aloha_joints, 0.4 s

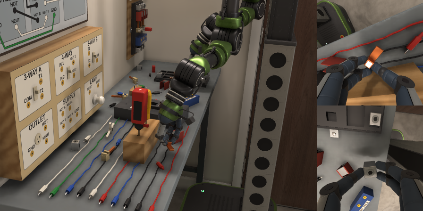R joints -66 -33 124 -32 -71 -119, 209 -54 948, -5 -1 -100, -98 -18 5, 20, tips 0 -18 145, 12 18 146, -12 18 146. L joints 77 -7 97 18 -59 164, 209 570 900, 10 -17 -98, 46 88 -11, 1, tips 0 10 145, 12 -13 148, -12 -3 144. Torso joints 799. Base. Camera -35 1703 1492, 22 -90 -38, -97 -25 4
[1.347, -0.127, 1.697, 0.314, -1.037, 2.868, 0.01, 0.000, 0.010, 0.145, 0.012, -0.013, 0.148, -0.012, -0.003, 0.144, -1.153, -0.578, 2.164, -0.559, -1.233, -2.081, 0.16, 0.000, -0.018, 0.145, 0.012, 0.018, 0.146, -0.012, 0.018, 0.146, 0.799, 0.000, 0.000, 0.000]

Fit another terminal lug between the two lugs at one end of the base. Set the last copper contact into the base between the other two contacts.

[1.347, -0.126, 1.696, 0.313, -1.037, 2.868, 0.00, 0.000, 0.004, 0.142, 0.012, -0.002, 0.143, -0.012, -0.002, 0.144, -0.686, -0.818, 2.235, -0.476, -0.940, -2.316, 0.04, 0.000, -0.011, 0.142, 0.012, 0.011, 0.144, -0.012, 0.011, 0.144, 0.799, 0.000, 0.000, 0.000]
